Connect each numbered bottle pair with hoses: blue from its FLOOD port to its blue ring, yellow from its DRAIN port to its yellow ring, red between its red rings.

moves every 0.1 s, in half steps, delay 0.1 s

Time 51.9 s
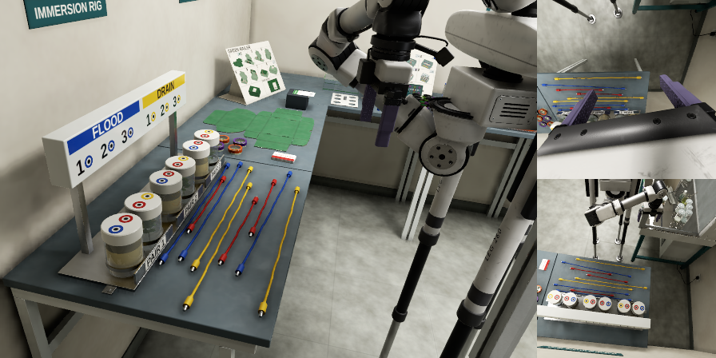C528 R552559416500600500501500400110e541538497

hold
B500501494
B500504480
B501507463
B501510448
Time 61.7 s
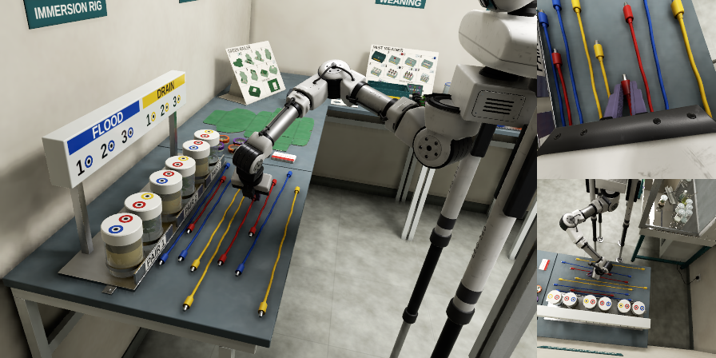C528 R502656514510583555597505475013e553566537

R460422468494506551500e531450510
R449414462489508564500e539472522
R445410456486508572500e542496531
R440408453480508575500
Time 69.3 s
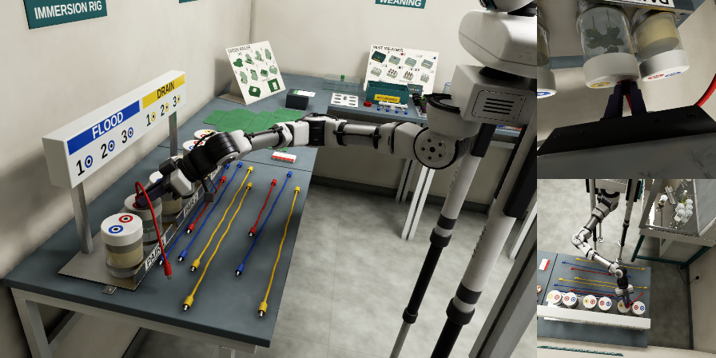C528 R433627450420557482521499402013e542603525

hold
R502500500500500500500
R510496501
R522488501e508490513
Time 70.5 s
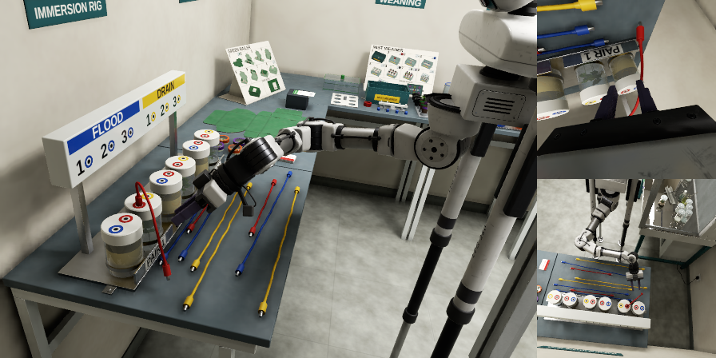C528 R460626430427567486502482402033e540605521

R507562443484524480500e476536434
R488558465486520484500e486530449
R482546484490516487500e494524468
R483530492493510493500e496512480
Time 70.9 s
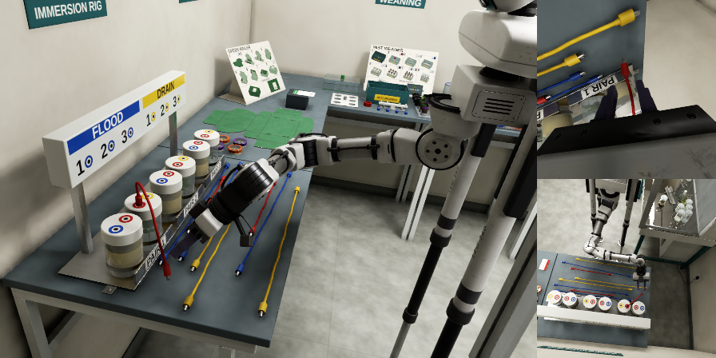C528 R461639419434575490483472406033e534612507

R490514499
R496504500
R500500500500500500500
hold
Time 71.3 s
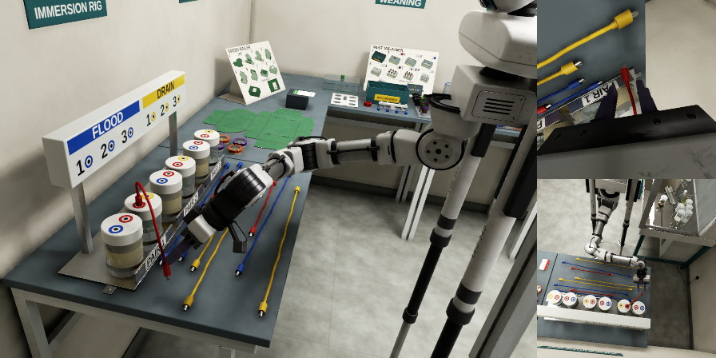C528 R459642418436576490479470407033e534614505

hold
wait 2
R502510496
R499520492502500502500
R495528491
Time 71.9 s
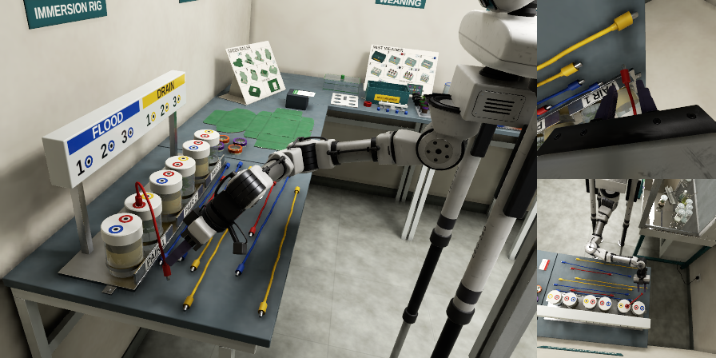C528 R459643418436576490479470407033e534614505

R487528493502500502500
R486524498
R490516499
R494508499
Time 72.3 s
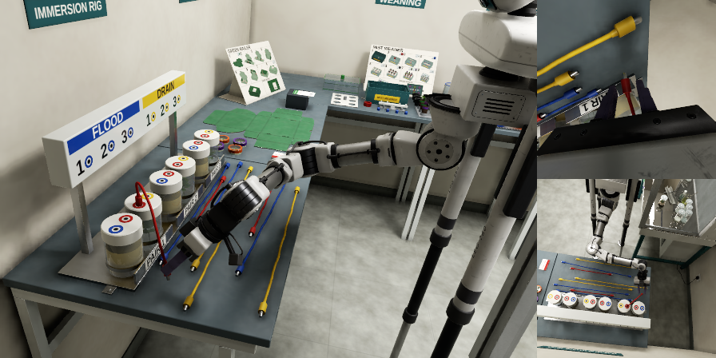C528 R457648417435576491479472406033e534616502

hold
hold
hold
R500500500500500500466
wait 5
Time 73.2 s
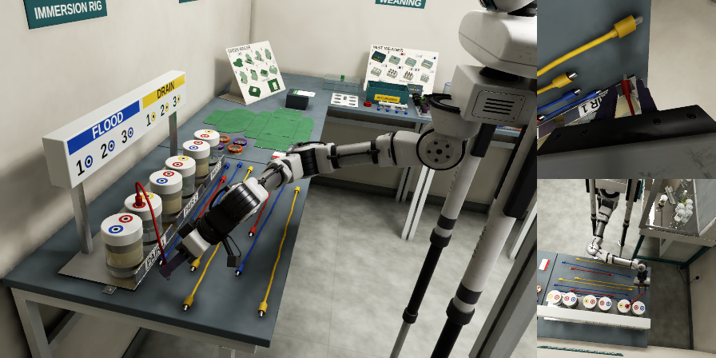C528 R456649416435576491479472406032e534617502

hold
hold
R500494500
R500486502500500502500
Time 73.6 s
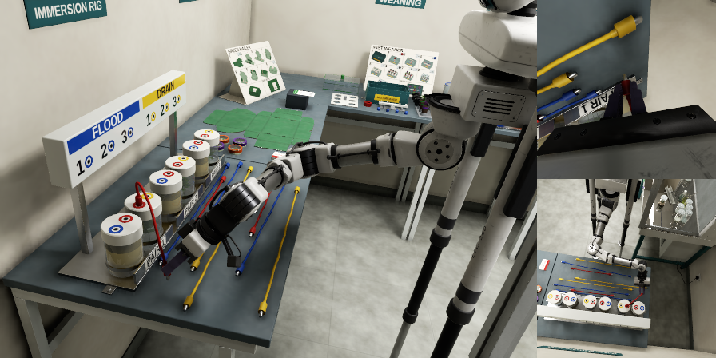C528 R456649416435576491479471406014e534617502

R495468505502502504500e492478501
R487448510507502505500e486462500
R478426517513502509500e481452496
R467408526520502514500e479440496
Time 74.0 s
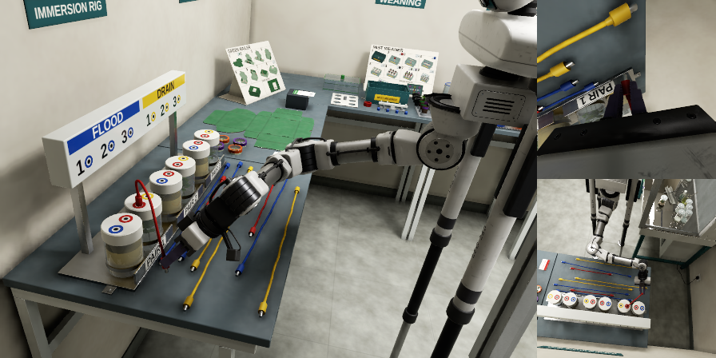C528 R455643417433574494479473406013e532613502

R452402538526502517500e479430496
R441410549528504519500e484432498
R434432552528504517500e487442495
R431458550524504515500
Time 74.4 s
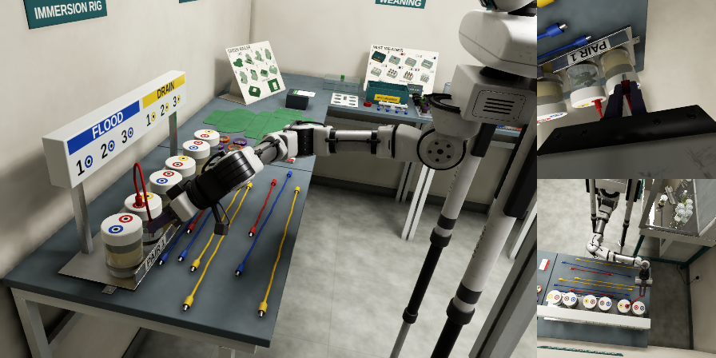C528 R446623425425566507480487403013e528599501

R438484541518504512500
R449502530511502507500
R464510518506500503500
R477512511
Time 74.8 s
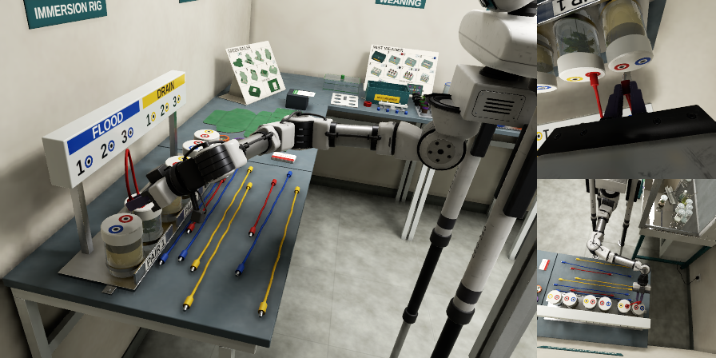C528 R433618434421558517478499402013e527594500

R488510503
R496506500
hold
hold
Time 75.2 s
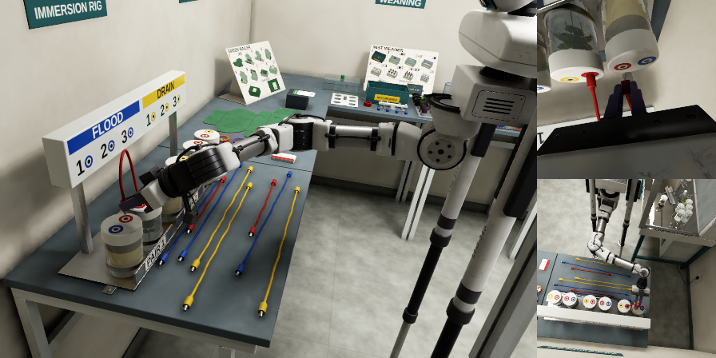C528 R429620435420558518478500402013e527595499

hold
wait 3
R500506500
R500510500502500500500
R500514500e500498500
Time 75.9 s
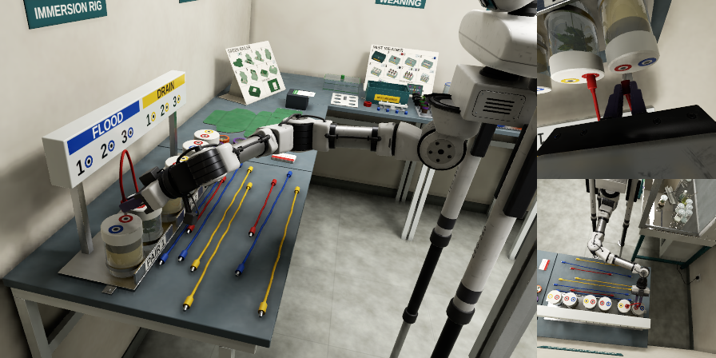C528 R430621435420558518478500402013e527596499

R500514498
R498516500
R500520500500500498500
R500526500500500496500
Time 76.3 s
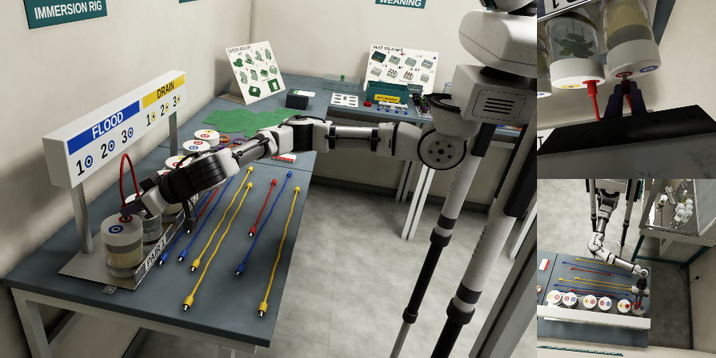C528 R429624435420558518478501402013e527596499

R498534500497500494500
R498542500497500490500
R498552500498500486500
R498554500498500486500
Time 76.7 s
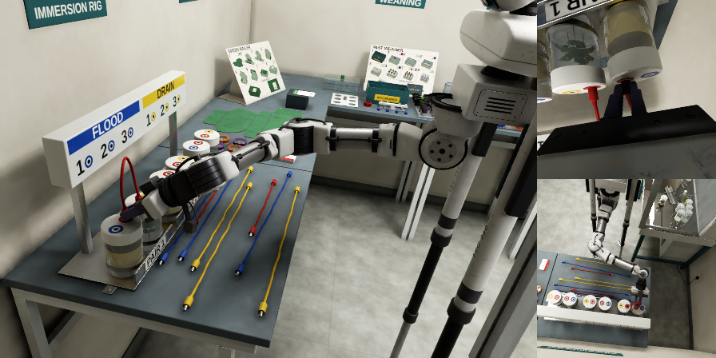C528 R429627435421559517478500402014e527598498

R498556500498500486500
R498558500
R498556500e500506496
R498542500499500488500
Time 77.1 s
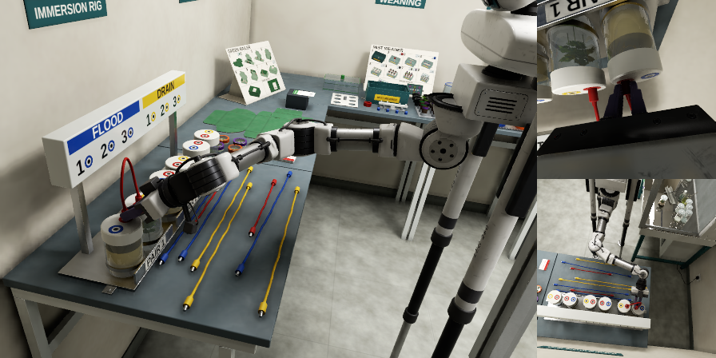C528 R429627435421558517479500402013e527599498

R498524500499500492500
R500510500500500496500
R500498500502500500500
R500494500
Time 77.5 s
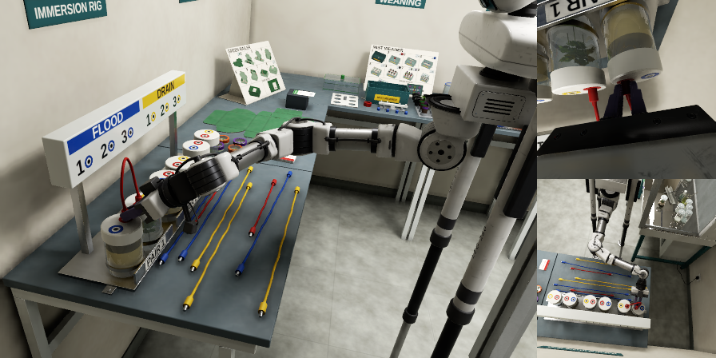C528 R429627435421558517478500402013e527598499

hold
R500494500500500502500
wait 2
R500496500500500502513
R500498500
hold
